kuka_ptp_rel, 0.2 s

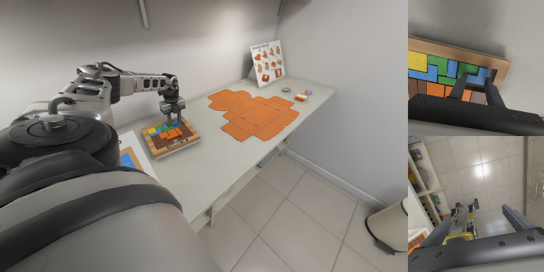R joints -17 136 40 104 -45 92 -142, 366 -255 393, 0 0 -100, 0 -100 0, 110. L joints 73 76 -94 57 -83 71 61, 387 620 47, 0 1 -100, 99 -15 0, 38. Torso joints 479. Base. Head 49 42. Camera 95 63 499, 49 56 -67, 75 -66 0

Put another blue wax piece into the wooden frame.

L: PTP_REL {A1 -0.03, A2 -0.03, A3 -0.01, A4 -0.08, A5 0.03, A6 -0.01, A7 -0.06}
L: GRIP(53.1)
